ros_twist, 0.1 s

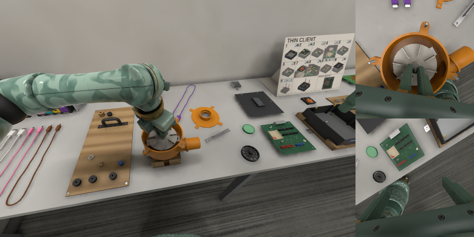R 420 -491 1056, -1 0 -100, -17 -99 0, 110. L 440 54 932, 14 -10 -99, -59 -80 -1, 12. Base. Head 0 48. Camera 180 -1 1290, 67 0 -74, 0 -100 0

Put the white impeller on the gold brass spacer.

right_twist: {linear: {x: 0.000, y: 0.000, z: 0.000}, angular: {x: 0.00, y: 0.00, z: 0.00}}
right_gripper: {position: 0.110}
left_twist: {linear: {x: -0.013, y: 0.135, z: 0.058}, angular: {x: 0.06, y: 0.06, z: 0.00}}
left_gripper: {position: 0.016}
cmd_vel: {linear: {x: 0.000, y: 0.000}, angular: {z: 0.00}}
head: {pan: 0.00, tilt: 0.00}
